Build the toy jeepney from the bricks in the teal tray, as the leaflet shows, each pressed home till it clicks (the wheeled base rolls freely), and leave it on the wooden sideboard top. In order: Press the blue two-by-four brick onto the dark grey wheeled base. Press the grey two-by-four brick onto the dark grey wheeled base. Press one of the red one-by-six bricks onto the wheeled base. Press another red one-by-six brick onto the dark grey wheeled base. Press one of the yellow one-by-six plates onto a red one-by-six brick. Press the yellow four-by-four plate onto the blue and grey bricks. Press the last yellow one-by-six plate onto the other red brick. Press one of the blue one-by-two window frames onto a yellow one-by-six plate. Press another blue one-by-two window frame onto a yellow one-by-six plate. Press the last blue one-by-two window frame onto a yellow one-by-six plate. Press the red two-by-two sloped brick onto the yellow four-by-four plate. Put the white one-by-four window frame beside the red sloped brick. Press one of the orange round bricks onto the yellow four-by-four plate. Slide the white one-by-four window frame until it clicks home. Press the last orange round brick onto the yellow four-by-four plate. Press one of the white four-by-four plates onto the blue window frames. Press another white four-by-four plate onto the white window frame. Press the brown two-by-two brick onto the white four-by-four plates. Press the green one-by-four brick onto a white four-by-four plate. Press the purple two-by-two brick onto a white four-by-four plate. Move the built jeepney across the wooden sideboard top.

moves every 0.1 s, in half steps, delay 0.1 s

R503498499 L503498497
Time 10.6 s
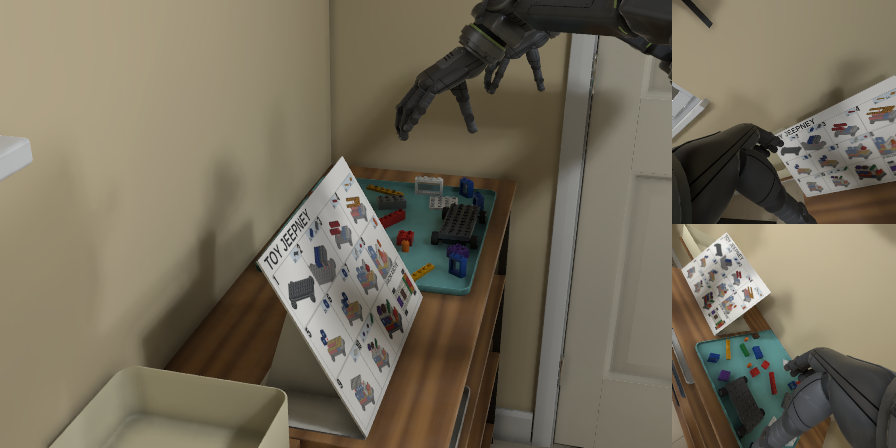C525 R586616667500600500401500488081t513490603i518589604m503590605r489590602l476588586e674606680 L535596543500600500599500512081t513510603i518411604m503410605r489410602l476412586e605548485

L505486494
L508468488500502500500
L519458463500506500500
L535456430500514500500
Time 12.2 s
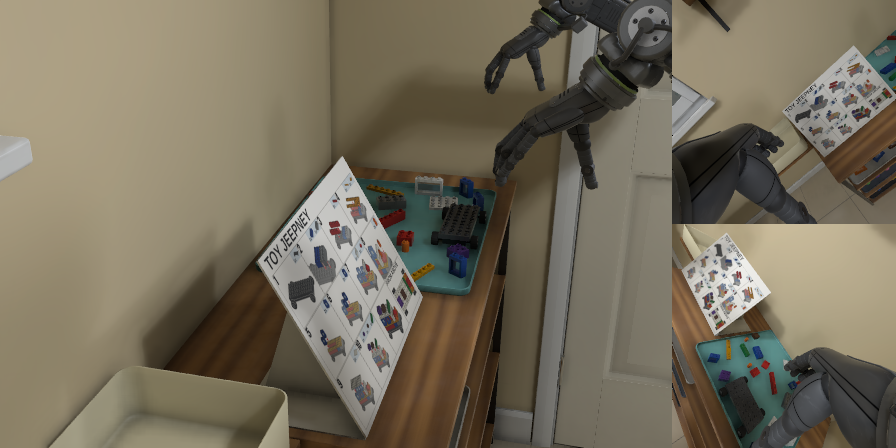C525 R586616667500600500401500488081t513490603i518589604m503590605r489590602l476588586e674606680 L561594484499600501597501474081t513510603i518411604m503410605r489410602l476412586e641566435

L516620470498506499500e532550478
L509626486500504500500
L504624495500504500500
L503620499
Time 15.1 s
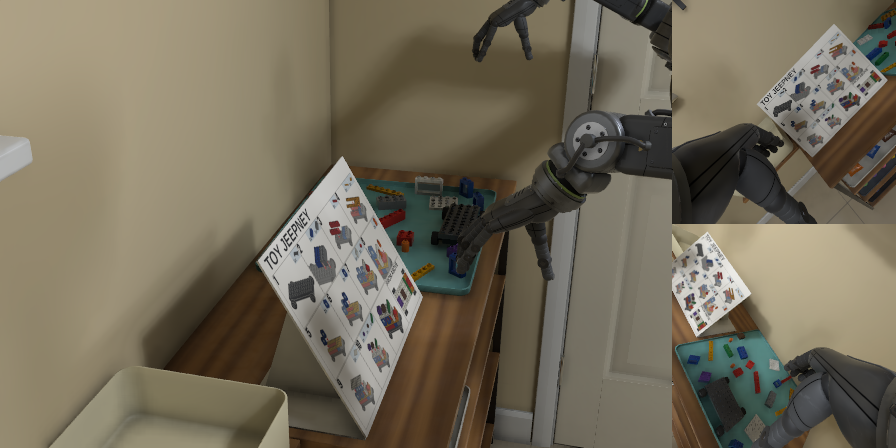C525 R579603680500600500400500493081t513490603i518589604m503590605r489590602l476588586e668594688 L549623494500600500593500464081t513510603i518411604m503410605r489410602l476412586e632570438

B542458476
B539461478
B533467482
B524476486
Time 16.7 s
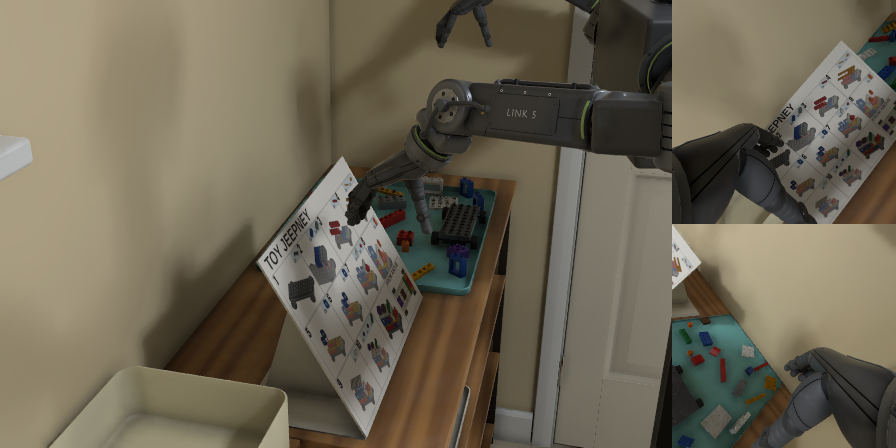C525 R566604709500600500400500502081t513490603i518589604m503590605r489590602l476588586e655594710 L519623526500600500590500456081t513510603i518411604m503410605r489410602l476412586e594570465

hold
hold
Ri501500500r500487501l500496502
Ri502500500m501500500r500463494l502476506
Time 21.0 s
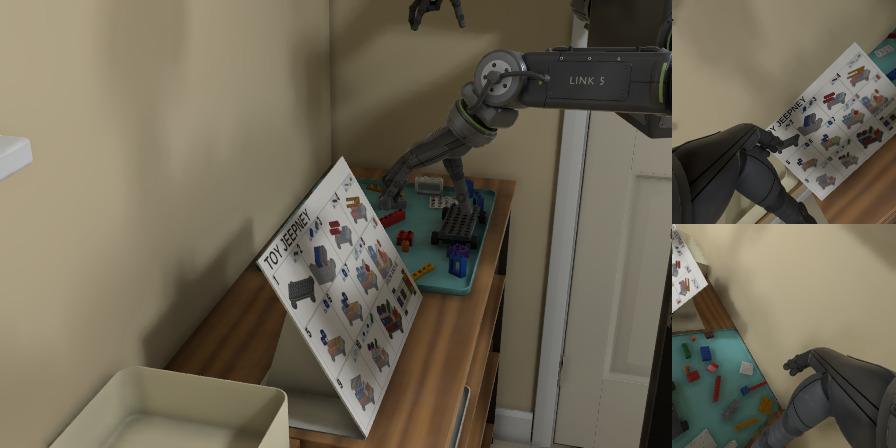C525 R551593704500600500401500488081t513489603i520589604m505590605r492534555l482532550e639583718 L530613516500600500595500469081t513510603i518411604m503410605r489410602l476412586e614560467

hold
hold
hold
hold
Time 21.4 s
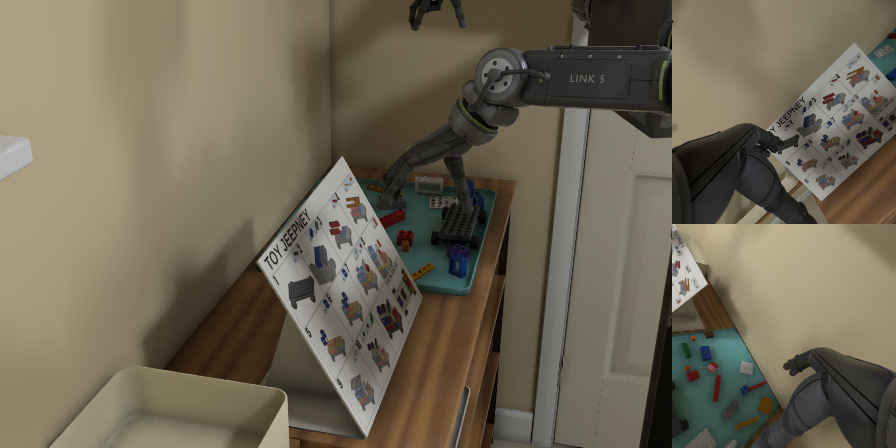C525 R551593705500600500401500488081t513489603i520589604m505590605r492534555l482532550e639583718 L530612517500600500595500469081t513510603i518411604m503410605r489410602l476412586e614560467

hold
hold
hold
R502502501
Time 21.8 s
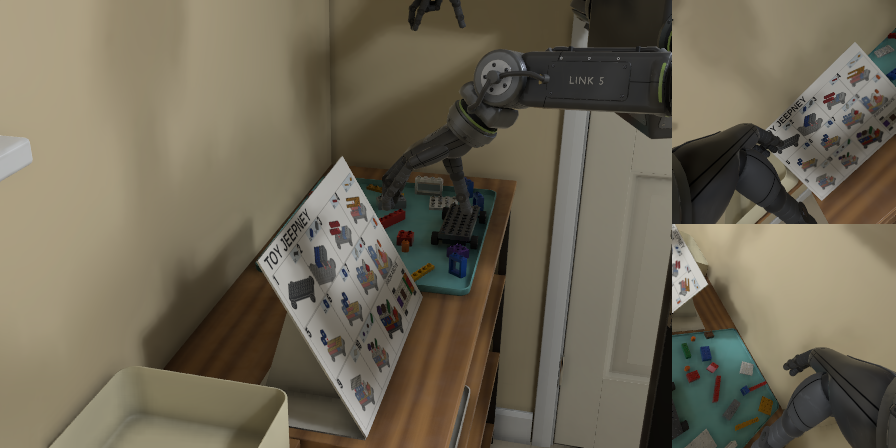C525 R551593704500600500401500488081t513489603i520589604m505590605r492534555l482532550e639583718 L530613517500600500595500469081t513510603i518411604m503410605r489410602l476412586e614560467

R498506499497498501500
R495516497494496499500e494510499
R490524498491494500500e490522498
R484536497488494501500e488528497
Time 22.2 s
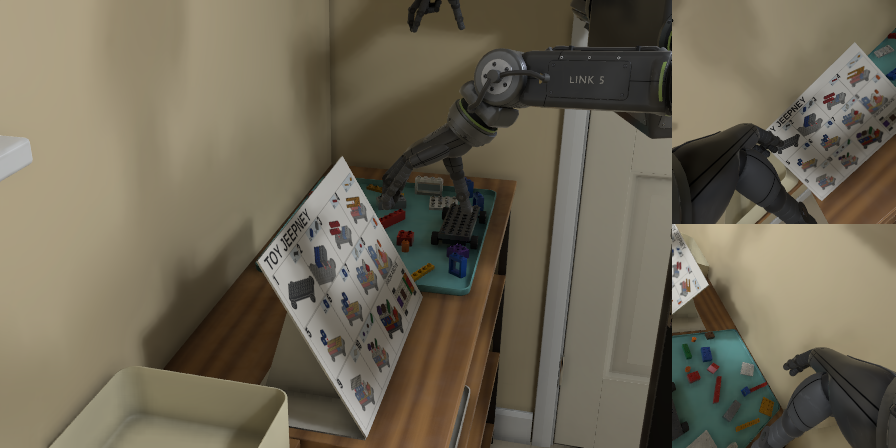C525 R550594704500600498401500487081t513489603i520589604m505590605r492534555l482532550e639584718 L530613517500600500595500469081t513510603i518411604m503410605r489410602l476412586e613560467

R478546494486492502500e485534495
R473558487482490501500e483538494
R469568481479486502500e477546492
R462576473479484502500e471548491
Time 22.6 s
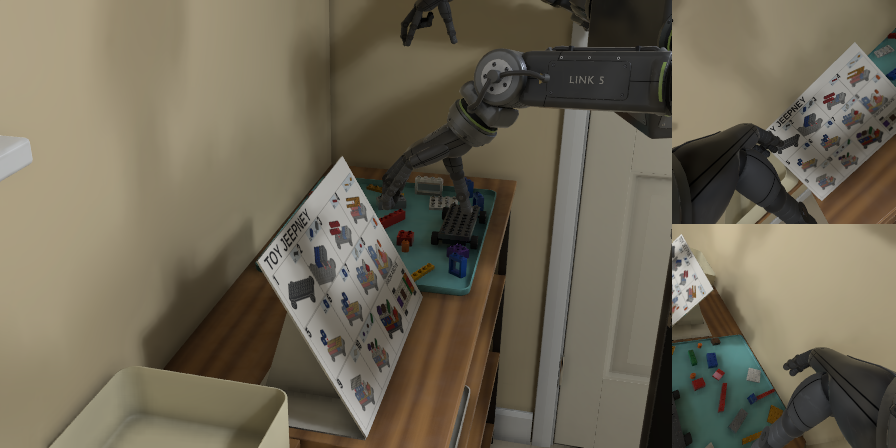C525 R546602703500599490402498482081t513489603i520589604m505590605r492534555l482532550e636590718 L530613517500600500595500469081t513510603i518411604m503410605r489410602l476412586e613560467

R457584465479482503500e466552488
R453590454479480503500e460554486
R450596442478478505500e453556483
R447600429478476505500e447554482
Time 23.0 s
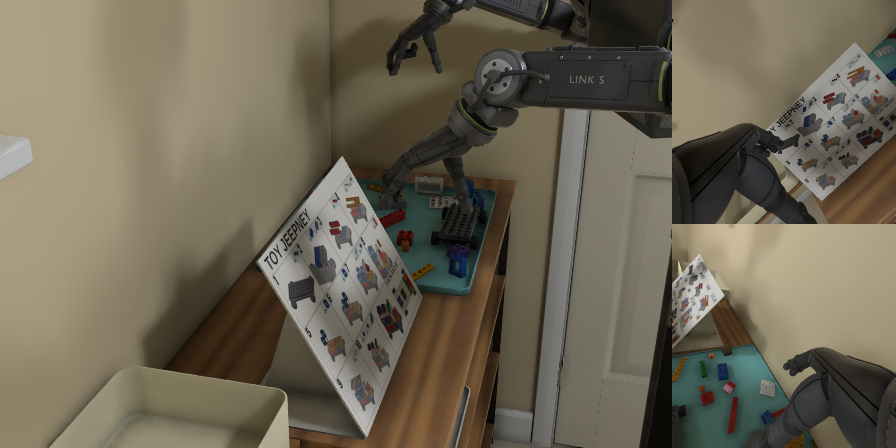C525 R539617697501597477404495472081t513489603i520589604m505590605r492534555l482532550e630598716 L530613517500600500595500469081t513510603i518411604m503410605r489410602l476412586e614560467

R444604417480474504500e439554479
R446604407484472506500e434550476
R449602397489472506500
R453600392492470507500e429540472
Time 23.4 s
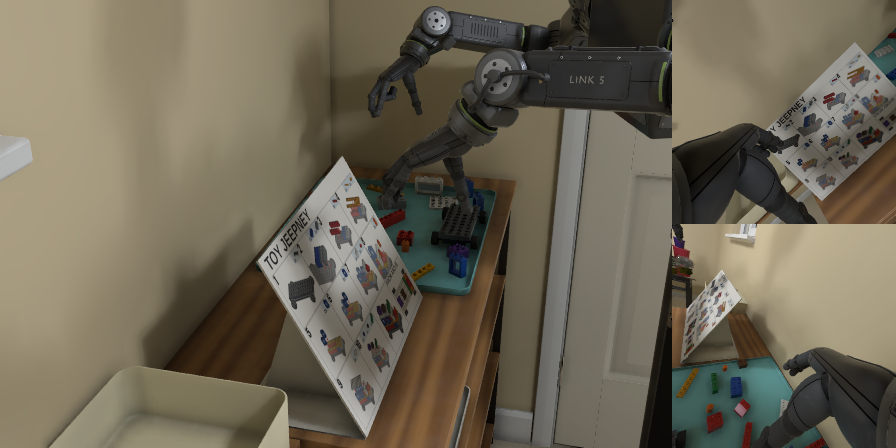C525 R528636683505594465410489458081t513489603i520589604m505590605r492534555l482532550e620607713 L530613517500600500595500469081t513510603i518411604m503410605r489410602l476412586e614560467

R458598390497470507500e426532470
R465594391500468509500e425524472
R470588398507468510500e425516472
R477584408510468511500e427508473
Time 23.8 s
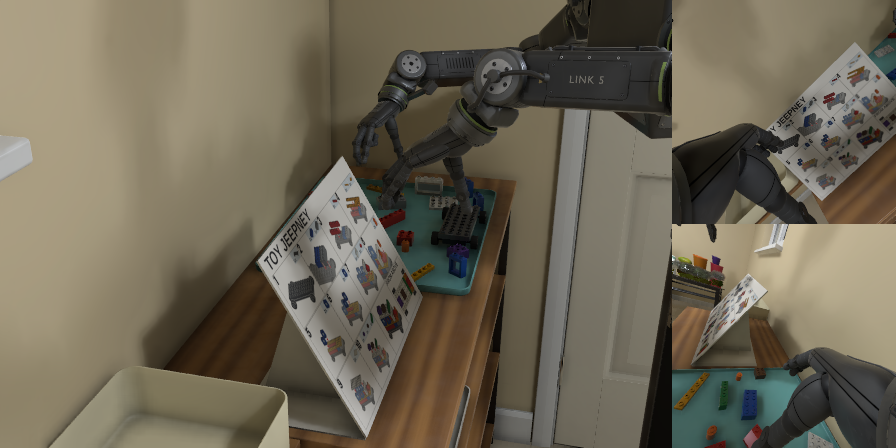C525 R520654664509593464420485442081t513489603i520589604m505590605r492534555l482532550e606613708 L530613517500600500595500469081t513510603i518411604m503410605r489410602l476412586e614560467

R481578418515470511500e429500473
R485574433516470512500e431494477
R489566448518472513500e435490479
R490560465520474514500e442486482
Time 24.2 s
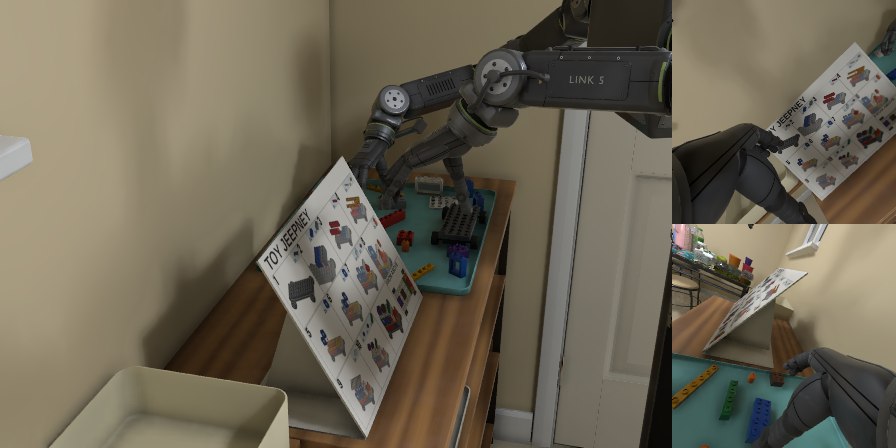C525 R516669649510596473434486426081t513489603i520589604m505590605r492534555l482532550e593614703 L530613517500600500595500469081t513510603i518411604m503410605r489410602l476412586e614560467

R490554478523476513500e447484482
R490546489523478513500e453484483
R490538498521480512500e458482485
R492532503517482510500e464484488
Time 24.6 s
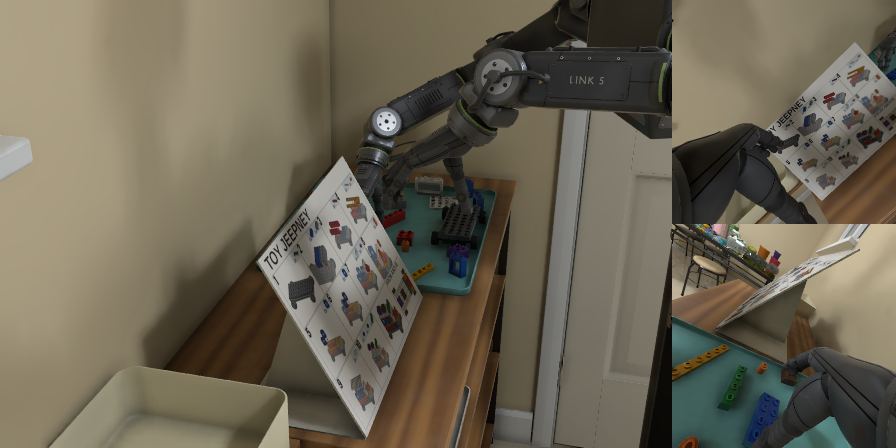C525 R513679644506599487448492415081t513489603i520589604m505590605r492534555l482532550e584611700 L530613517500600500595500469081t513510603i518411604m503410605r489410602l476412586e614560467

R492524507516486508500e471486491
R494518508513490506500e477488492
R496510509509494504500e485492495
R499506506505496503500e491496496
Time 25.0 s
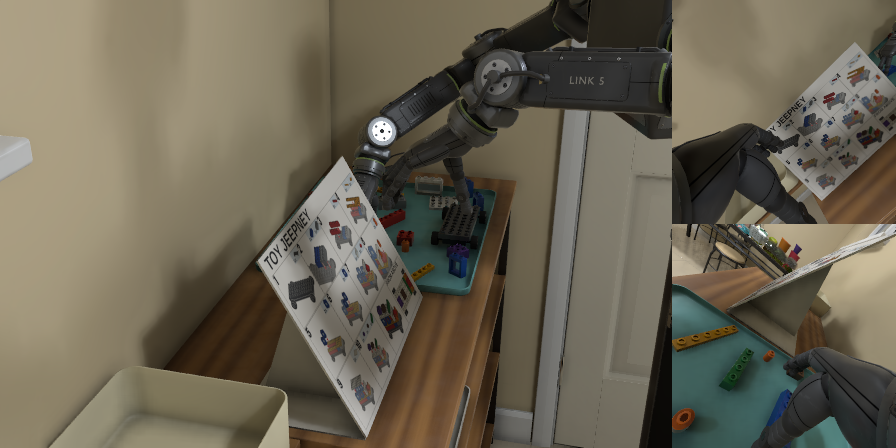C525 R511685646501600497456498410081t513489603i520589604m505590605r492534555l482532550e578609699 L530613517500600500595500469081t513510603i518411604m503410605r489410602l476412586e614560467

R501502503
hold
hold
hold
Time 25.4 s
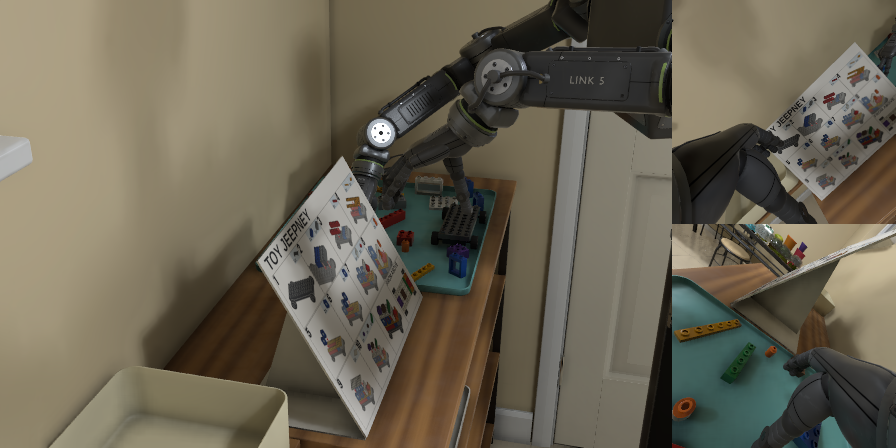C525 R511686646500600500458500409081t513489603i520589604m505590605r492534555l482532550e577608698 L530613517500600500595500469081t513510603i518411604m503410605r489410602l476412586e614560467

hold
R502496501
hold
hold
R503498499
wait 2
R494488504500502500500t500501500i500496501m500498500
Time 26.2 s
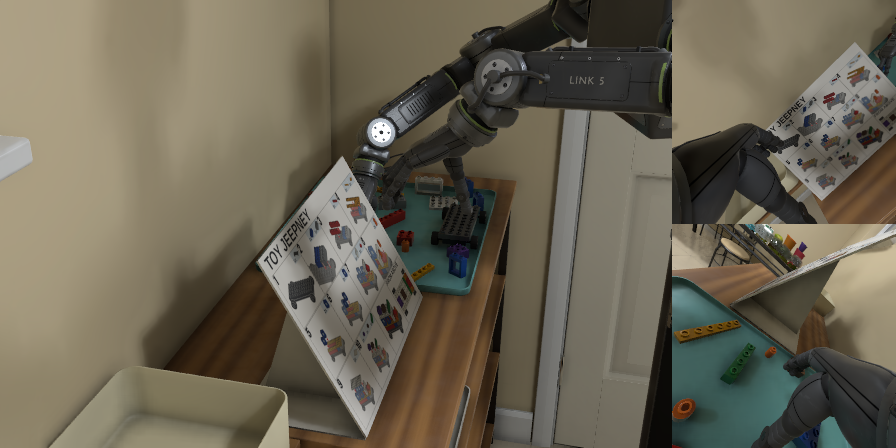C525 R511685646500600500458500409081t513489603i520589604m505590605r492534555l482532550e577608699 L530613517500600500595500469081t513510603i518411604m503410605r489410602l476412586e614560467

R480476506499506502500t500505501i500493501m500495500
R450476512499514502500m500495500
R424484516501522503500t500505501m500495500
R415496518502524501500t500506501i500499500m500499500
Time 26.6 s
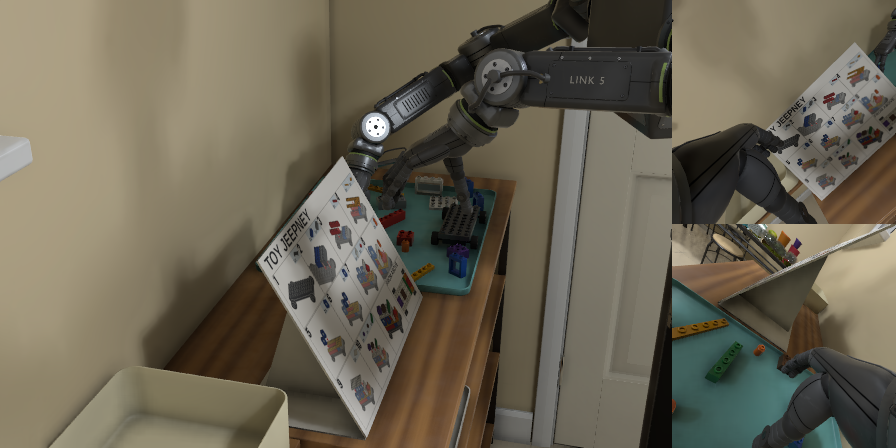C525 R506682648500600500453500412077t513494604i520582605m505585605r492534555l482532550e576607698 L530613517500600500595500469081t513510603i518411604m503410605r489410602l476412586e614560467

R419504518502524501500t500513502i500495501m500496501r500500498l501501499
R441514512500518500500t500501500i500501500m500499500r500500501l501500500
R464520507t500497499i500501500r500500501
R485516504501504503500r500500501l500500501
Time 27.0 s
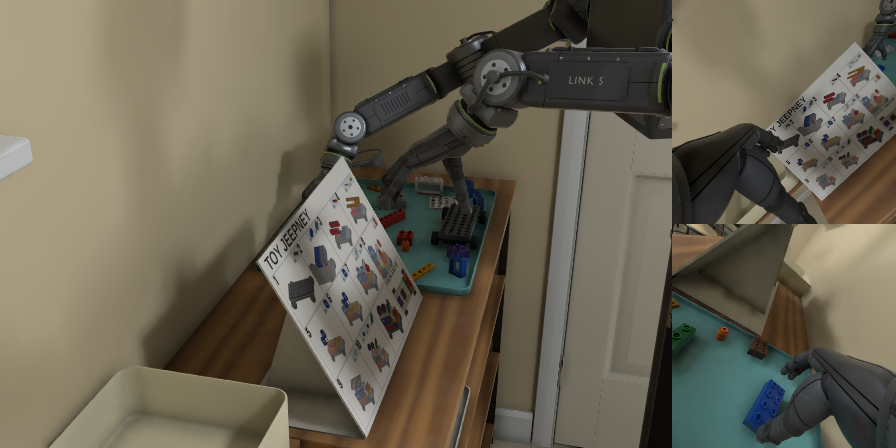C525 R492684651500600500442500419068t513501605i520581606m505582606r492534555l482533550e570609690 L530613517500600500595500469081t513510603i518411604m503410605r489410602l476412586e614560467

R495508502501502503500i500501500
hold
hold
hold
R503512497500498500500
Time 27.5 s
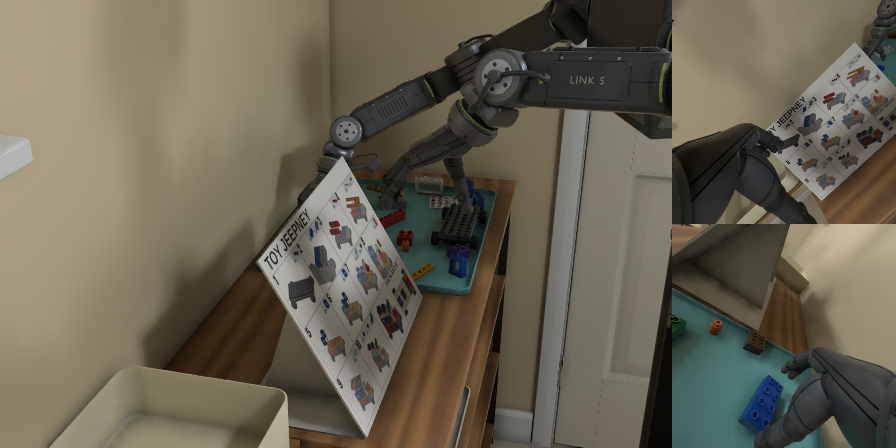C525 R491685651500600500441500419073t513497604i520582606m505582605r492534556l482533550e568611687 L530613517500600500595500469081t513510603i518411604m503410605r489410602l476412586e614560467

R505524498
R505530498
R504528500
R503518499
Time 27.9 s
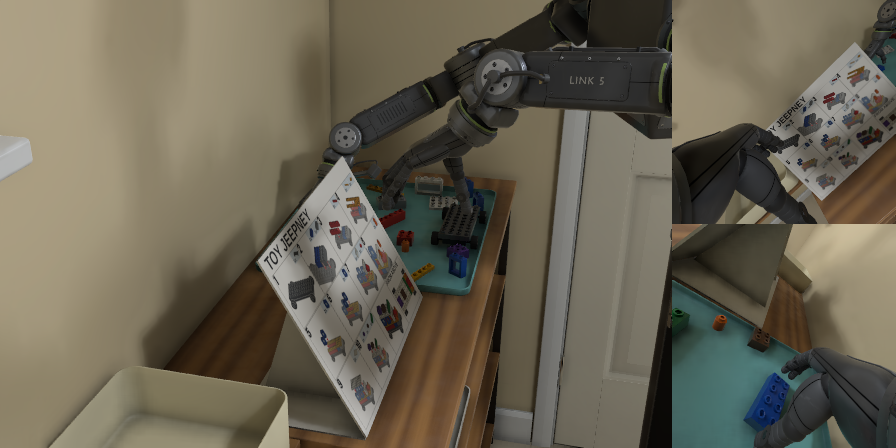C525 R491689651500600500442500419073t513497604i520582606m505582605r492534556l482533550e568613685 L530613517500600500595500469081t513510603i518411604m503410605r489410602l476412586e614560467

hold
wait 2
Rt500504500i500498500m500497500
Rt500506500i500496500m500495500
Rt500506500m500495500
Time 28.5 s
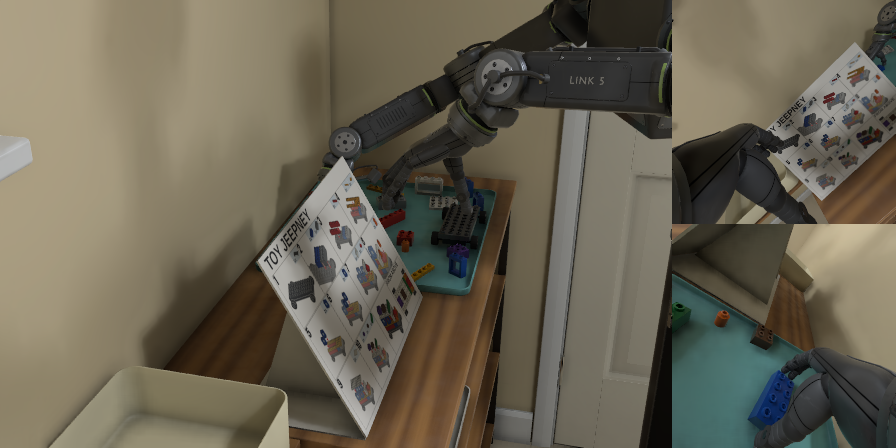C525 R491691651500600500442500419071t513498604i520582606m505582605r492534556l482533550e568614683 L530613517500600500595500469081t513510603i518411604m503410605r489410602l476412586e614560467

Rt500506500i500497500m500495500
Rt500506500i500497500m500495500
Rt500501500i500497500m501500500
Rt500502500i500501500
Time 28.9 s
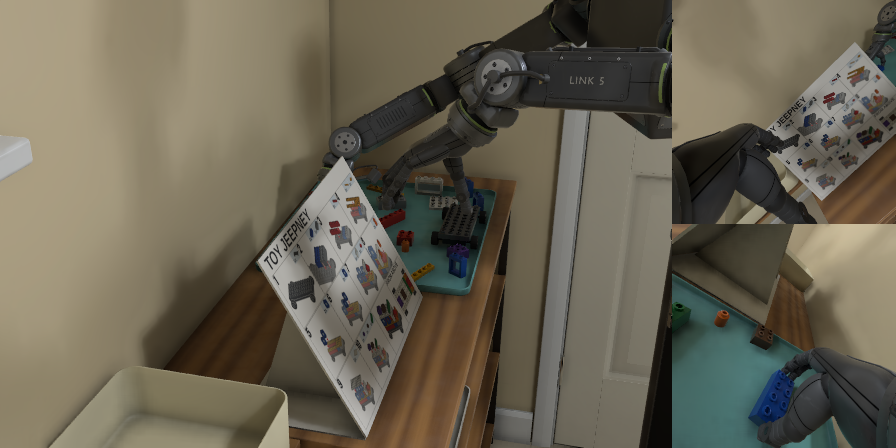C525 R491691651500600500442500419061t513503604i520577606m505577605r492534556l482533550e568614683 L530613517500600500595500469081t513510603i518411604m503410605r489410602l476412586e614560467

Rt500507500i500499500m500497500r500500499l500500499
Rt500512500i500497500m499494499r500500497l500500498
Rt500512500i500495500m499493499
R502496501t500512500i500494501m500493500l501500498
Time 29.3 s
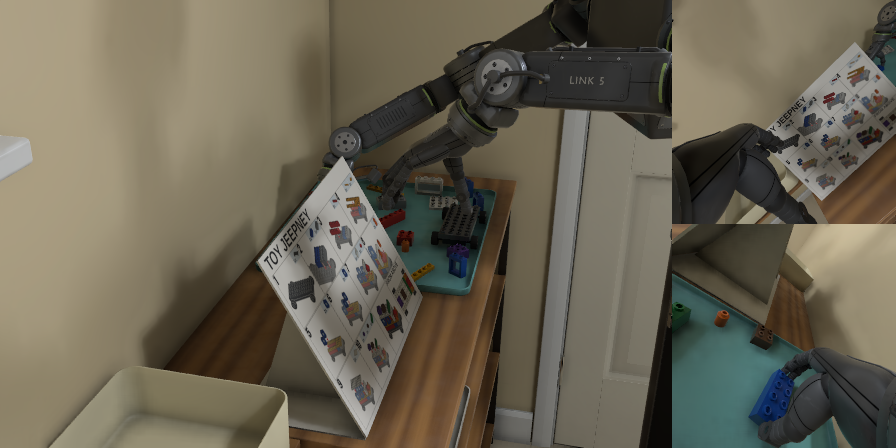C525 R491691651500600500442500419060t513505604i520578605m505577605r492534554l482533549e568614683 L530613517500600500595500469081t513510603i518411604m503410605r489410602l476412586e614560467

R502478501r500500498l501501498
R505456503500502500500i500495500r500500498
R523428508500510500500t501512500r500500498l500500498e520454567
R543412518500520500500
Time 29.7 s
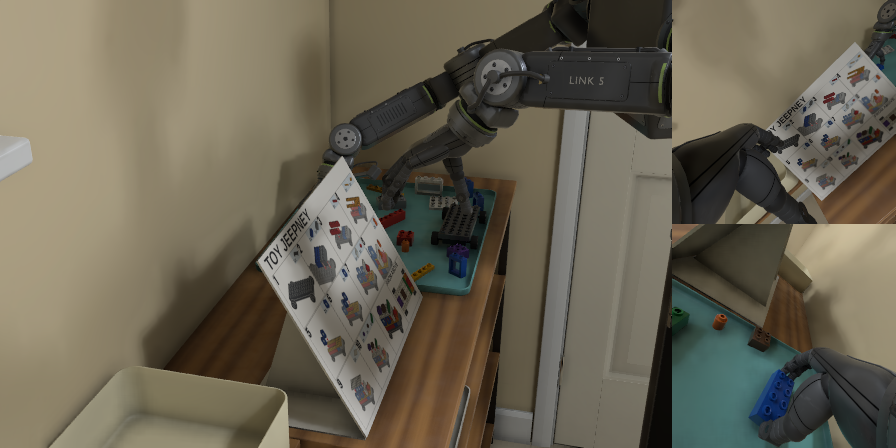C525 R491688651500600500441500419059t513505604i520577606m505577605r492534552l483534547e568612686 L530613517500600500595500469081t513510603i518411604m503410605r489410602l476412586e614560467

R569418527500532500500r500500498l500500498
R588438534498540499500
R600464537498544499500
R601480538498546499500r500501498l500501498
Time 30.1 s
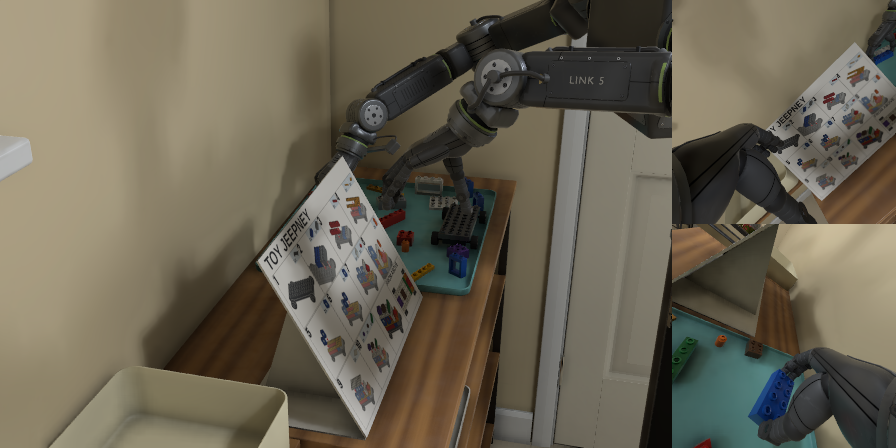C525 R501674655499600501428500430059t513505605i520577605m506577605r492534550l482534545e577601703 L530613517500600500595500469081t513510603i518411604m503410605r489410602l476412586e614560467

R600492537498546499500
R600496537498546499500
R598498536498546499500
R598500536498546499500r499501499l500501500
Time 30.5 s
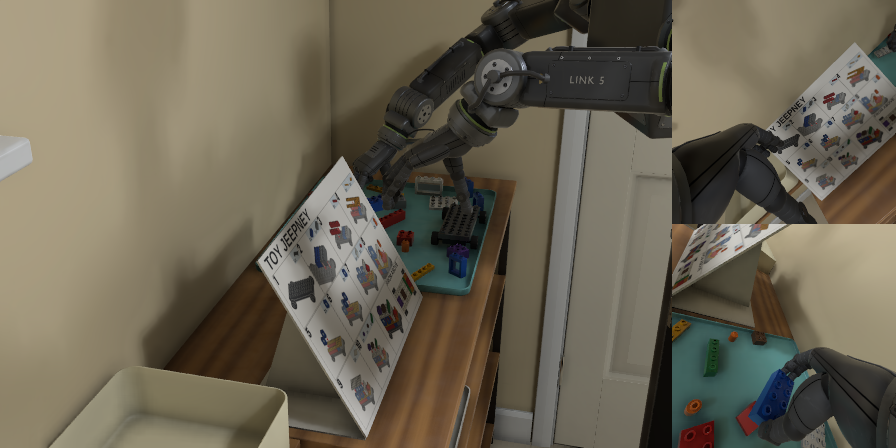C525 R518672662499600501412500453059t513505605i520577605m506577605r492535548l482534543e591594714 L530613517500600500595500469081t513510603i518411604m503410605r489410602l476412586e614560467

R598500536498546499500
R597500538500546500500
R597500538500546500500
R597500538500546500500
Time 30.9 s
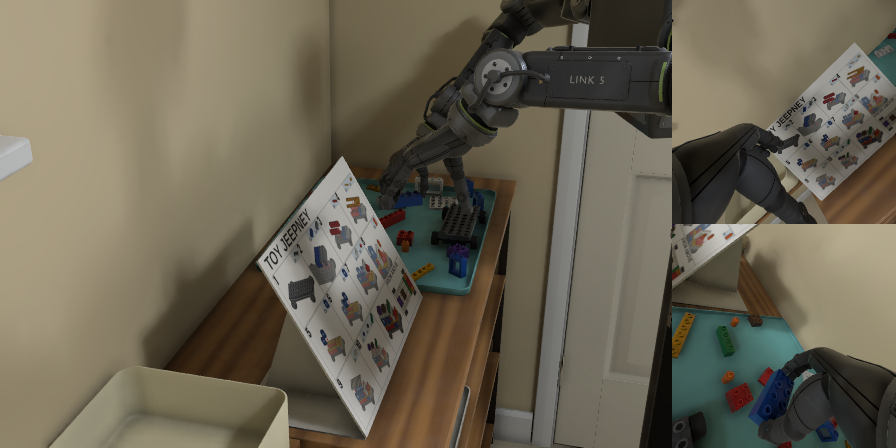C525 R536672668500600500402500480059t513505605i520577605m506577605r491535547l482535543e601586719 L530613517500600500595500469081t513510603i518411604m503410605r489410602l476412586e614560467

R597504538498546499500
R597510538498546499500
R591520536500544500500
R580528533500538500500
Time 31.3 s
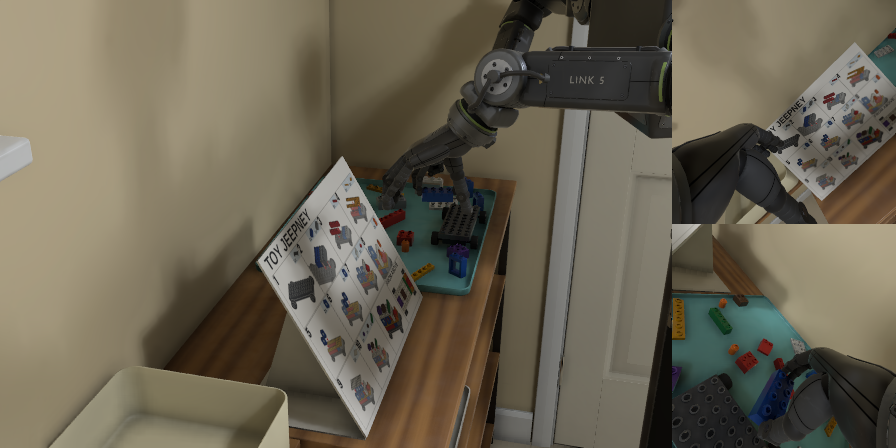C525 R553673675500600500400500508059t513505605i520577605m506577605r491536547l482535543e605578721 L530613517500600500595500469081t513510603i518411604m503410605r489410602l476412586e614560467

R555538523500528500500
R534540513501516498500
R515530505
hold
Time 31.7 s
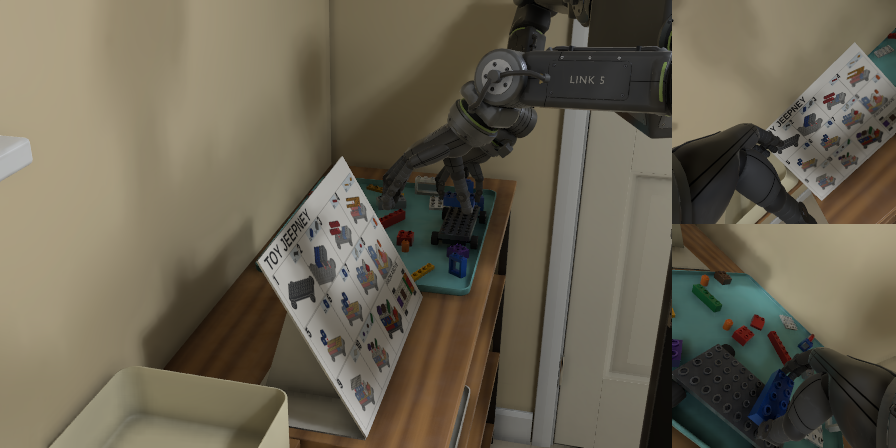C525 R564679679499600500404499526059t513505605i520577605m506577605r491536547l482535543e606580721 L530613517500600500595500469081t513510603i518411604m503410605r489410602l476412586e614560467

hold
hold
hold
R504502500503500499500
R507504499505500498500
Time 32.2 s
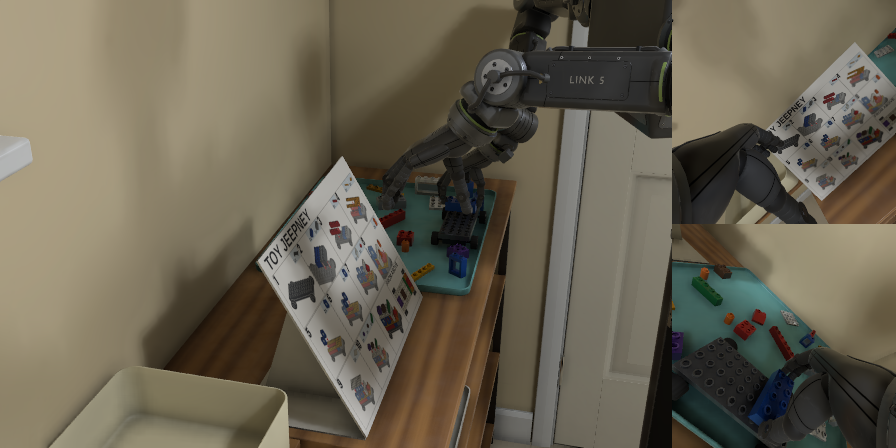C525 R565681679500600500404500527059t513505605i520577605m506577605r491536547l482535543e607582721 L530613517500600500595500469081t513510603i518411604m503410605r489410602l476412586e614560467

R505506498505500498500
R503506499
R502506501
R502506501
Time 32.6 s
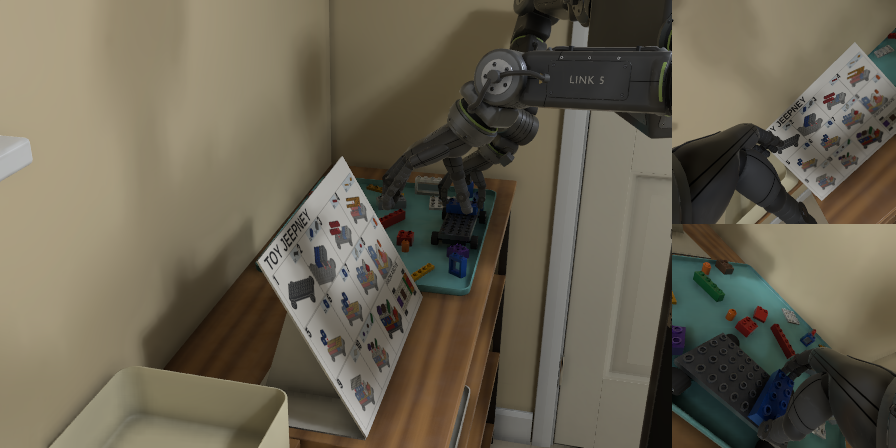C525 R565682679501600503404500527059t513505605i520577605m506577605r491536547l482535543e607583720 L530613517500600500595500469081t513510603i518411604m503410605r489410602l476412586e614560467

hold
R503504499
hold
hold
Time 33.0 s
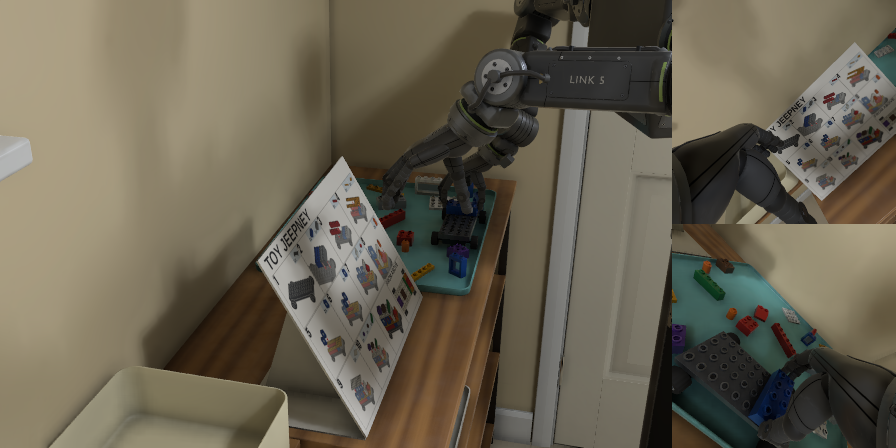C525 R565682679501600503404500527059t513505605i520577605m506577605r491536547l482535543e607584720 L530613517500600500595500469081t513510603i518411604m503410605r489410602l476412586e614560467

R502502501
hold
hold
R502504501t501522498i499489501m499488499r500500501l500499501
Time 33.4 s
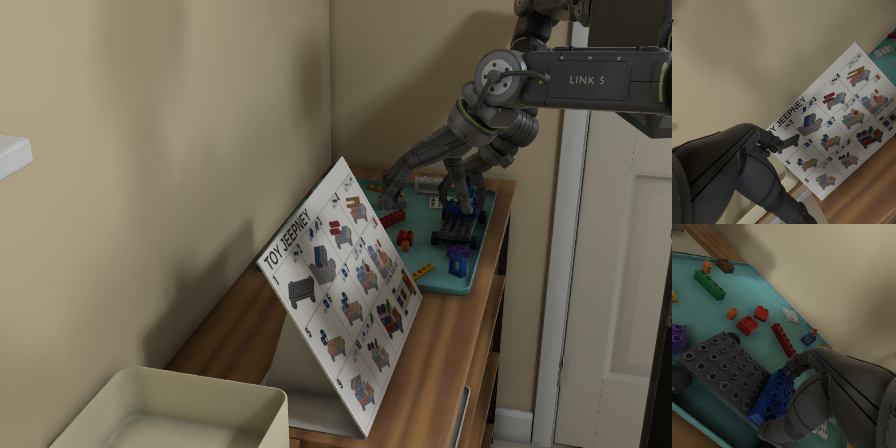C525 R565682679501600503404500527059t513505605i520577605m506577605r491536547l482535543e607584720 L530613517500600500595500469081t513510603i518411604m503410605r489410602l476412586e614560467

Rt503535493i499482500m499481497
R502508501t504542489i498478499m499478496
R502512501t504542488m500478495r500501499l501500499
R502514501
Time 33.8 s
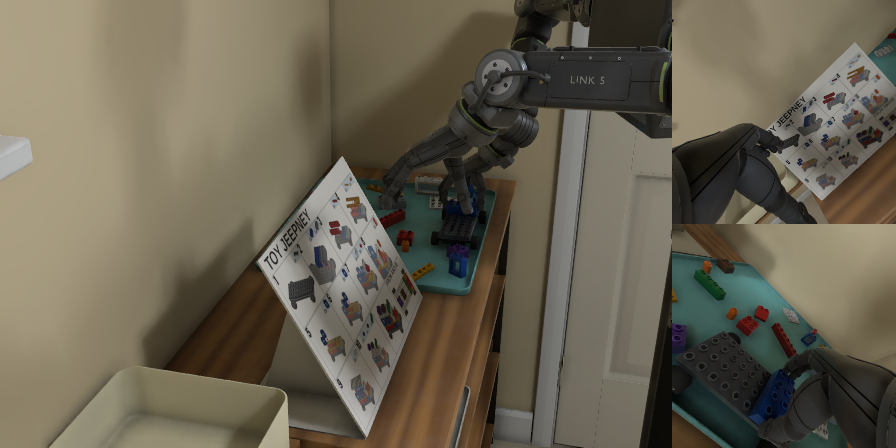C525 R565683679501600503404500527057t513506605i520576606m505576605r491535548l481534544e607585720 L530613516500600500595500469081t513510603i518411604m503410605r489410602l476412586e614560467

R502516501
R501520503
R503522503
R503522503
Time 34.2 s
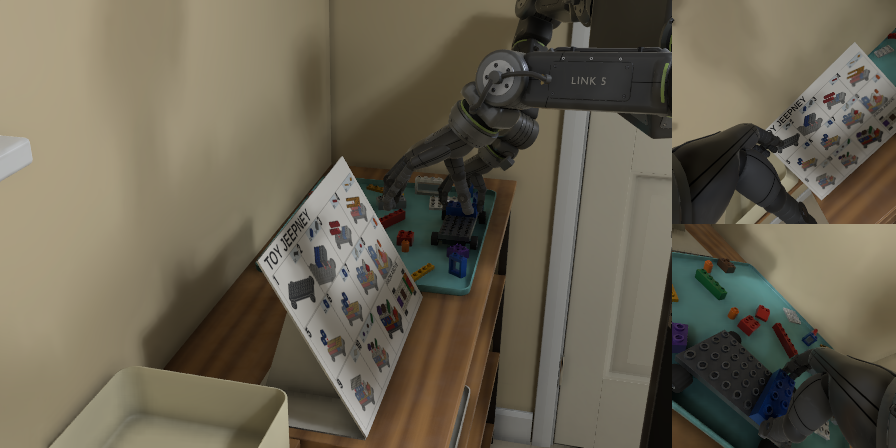C525 R565684679501600503404500527057t513506604i519576606m505576605r491536547l482535543e607585720 L530613516500600500595500469081t513510603i518411604m503410605r489410602l476412586e613560467

R503522503
R503522503
hold
R503520503501500498500
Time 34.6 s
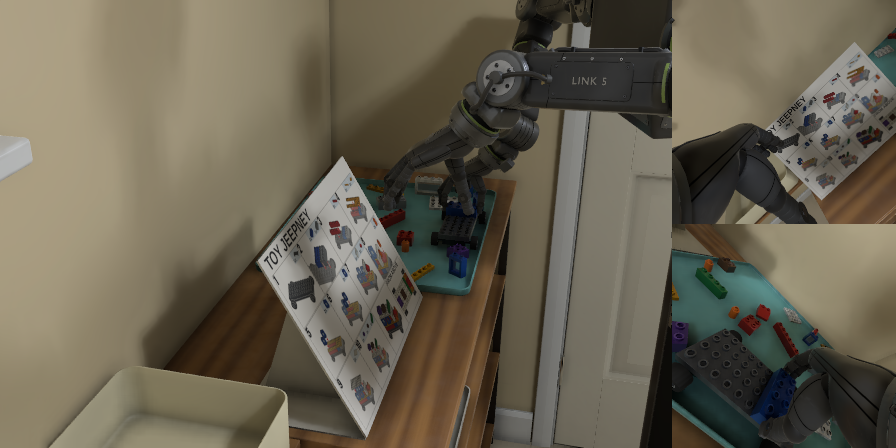C525 R565684679500600503404499527057t513506604i519576605m505576604r491536547l482535543e607586720 L531613516500600500595500469081t513510603i518411604m503410605r489410602l476412586e613560467

hold
hold
hold
R502506505t502533494i500484500m500484499
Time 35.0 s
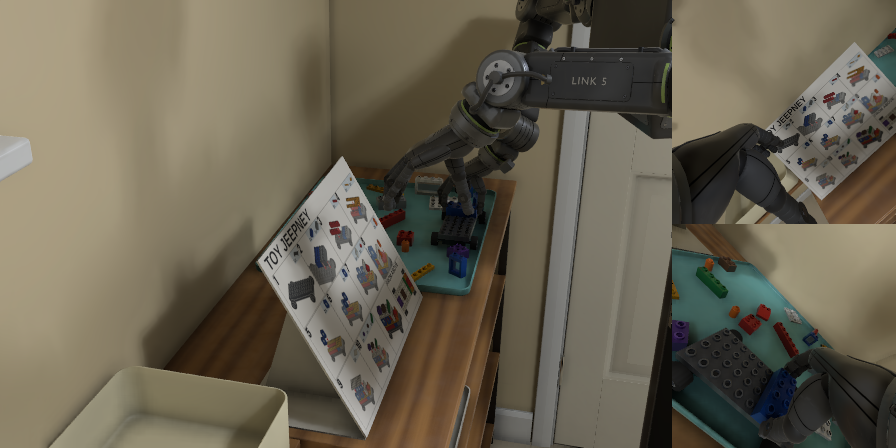C525 R565685679500600504404499527057t513506604i519576605m505576604r491536547l482535543e607587720 L530613516500600500595500469081t513510603i518411604m503410605r489410602l476412586e613560467

R502496505t500511499i500495500m500494500
R503494503t500499500i500501500m500501500
R502490501t500499500
R502476501t500499500i500502500m500502500
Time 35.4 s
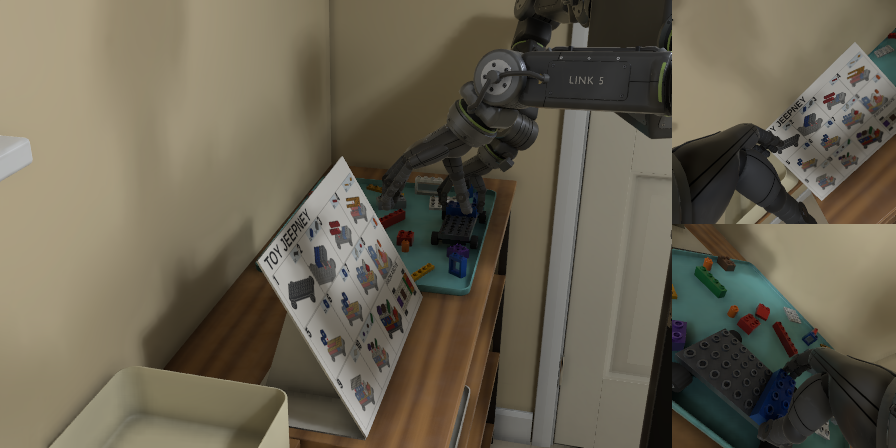C525 R565684679501600504404500527061t513504604i519577605m505577604r491536547l482535543e607586720 L530613517500600500595500469081t513510603i518411604m503410605r489410602l476412586e613560467

R498458504500498500500t500499500i500502500m500502500
R478442519500492500500t500495499i500506500m500505500r500499501l500500501
R454436538497484501500t500489499i500510499m500509500r500500503l500498502
R427448559497478501500t500492500i500507500m500506501r500499503l500499504
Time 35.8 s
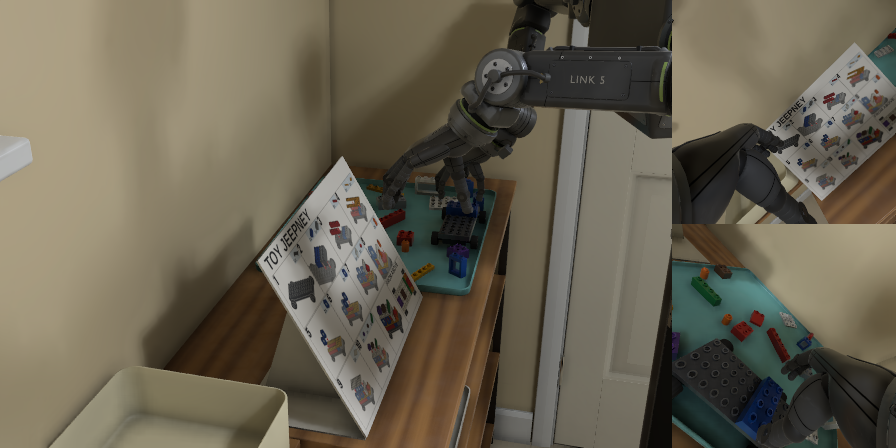C525 R563676681501600504403500524069t513500604i520583605m505581604r491536548l482535543e606579721 L530613517500600500595500469081t513510603i518411604m503410605r489410602l476412586e614560467

R412466572497472501500t500497501i500501500m500502501r500498504l500499503
R403484576497470501500i500497501m500497501r500499505
R402496578497470501500i500497500m500497500r500499504l500500503
R406510575497470501500r500500503
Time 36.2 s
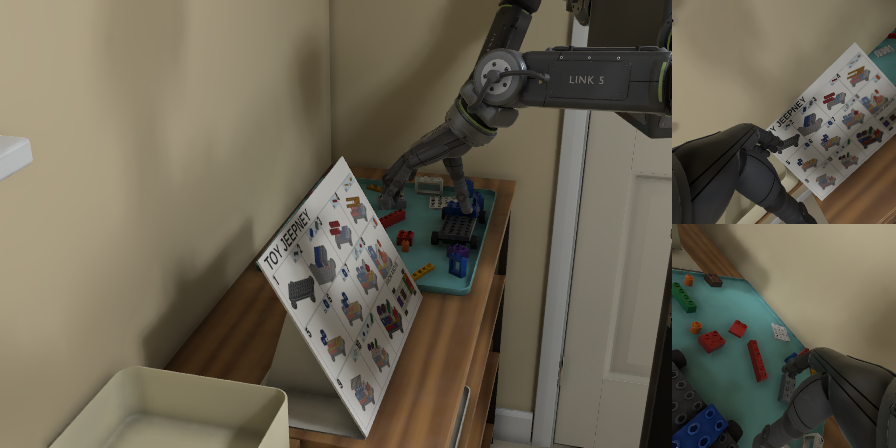C525 R547671693501600502400500507077t513495604i519584606m505584606r492534553l482533547e605568721 L530613517500600500595500469081t513510603i518411604m503410605r489410602l476412586e614560467

R414524571498472499500
R428542559497478501500i501502499l501500501
R441558546499482502500
R458562529498488504500
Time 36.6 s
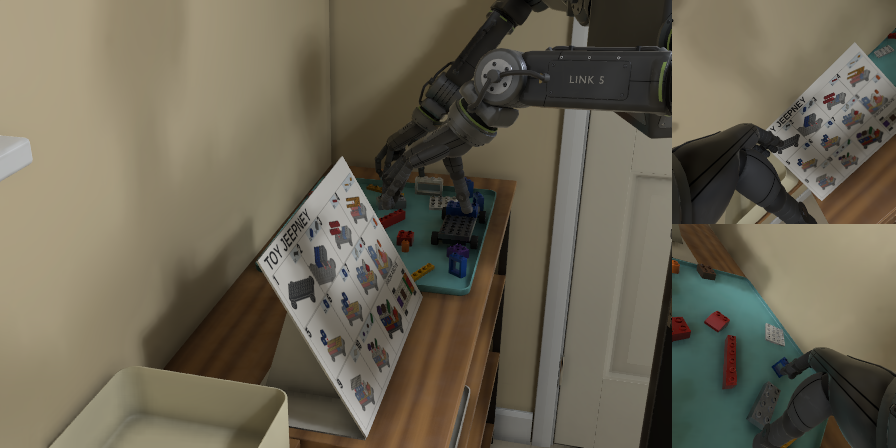C525 R533676706501600500400501491074t513495605i520580607m505583605r492534555l482533549e604575721 L530613517500600500595500469081t513510603i518411604m503410605r489410602l476412586e614560467

R476558513i500503498l500500501
R489540504i500503498
Ri500503498
Ri500504498
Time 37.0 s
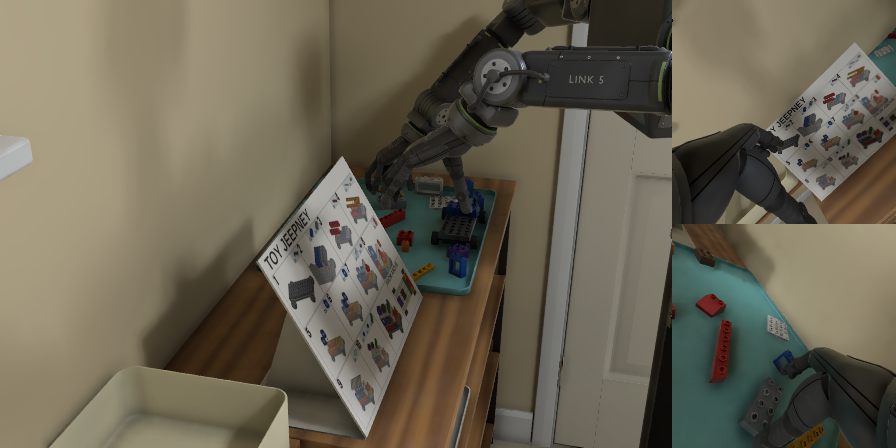C525 R528685708500600499401500487074t513495605i520579607m505583605r492534555l482533550e602587719 L530613517500600500595500469081t513510603i518411604m503410605r489410602l476412586e614560467

Ri500504498
hold
R503500499
R504508500502498501500
R505520498
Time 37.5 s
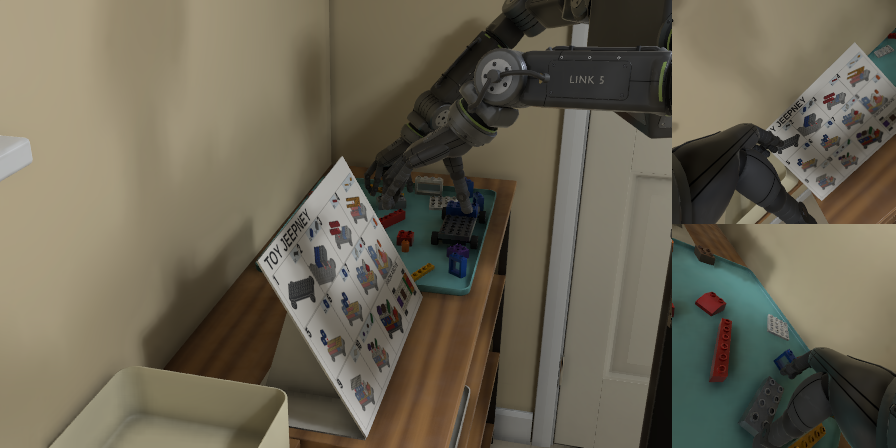C525 R528686709500600500401500487074t513495605i519580607m505583605r492534555l482533550e601588718 L530613517500600500595500469081t513510603i518411604m503410605r489410602l476412586e614560467

R505528498
R503528497
R503520499
hold
